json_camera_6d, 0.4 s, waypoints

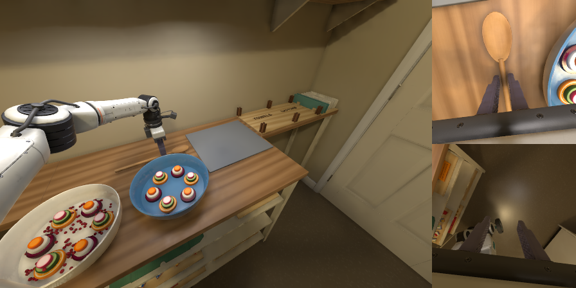R 448 139 224, 0 79 62, 75 40 -52, 60. L -258 50 708, 0 79 61, 50 53 -68, 20. Base. Head 15 38. Camera 1338, 0 -79 -61
{"right": {"position": [0.448, 0.139, 0.224], "rotation": [0.656, -0.465, 0.594, 0.755, 0.404, -0.517], "gripper": 0.060}, "left": {"position": [-0.258, 0.050, 0.708], "rotation": [0.867, -0.306, 0.394, 0.499, 0.531, -0.685], "gripper": 0.020}, "base": [0.000, 0.000, 0.000], "head": [0.259, 0.660]}

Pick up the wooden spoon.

{"right": {"position": [0.449, 0.140, 0.223], "rotation": [0.646, -0.471, 0.601, 0.764, 0.392, -0.513], "gripper": 0.060}, "left": {"position": [-0.258, 0.043, 0.703], "rotation": [0.867, -0.306, 0.394, 0.499, 0.532, -0.684], "gripper": 0.000}, "base": [0.000, 0.000, 0.000], "head": [0.257, 0.660]}
